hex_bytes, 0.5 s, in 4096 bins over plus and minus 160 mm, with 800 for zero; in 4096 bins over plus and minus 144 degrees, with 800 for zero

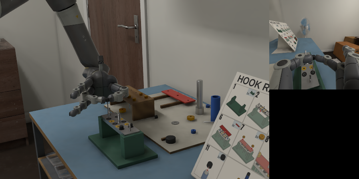R -105 389 1116, 21 8 -97, -98 0 -21, 6, tips 0 -16 157, 30 100 175, 0 13 161, -30 108 170. Base. Camera 540, -2 31 95, 100 5 0

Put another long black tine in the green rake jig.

62A80381C800800800FFF800800800800800800800800800800800800800800800
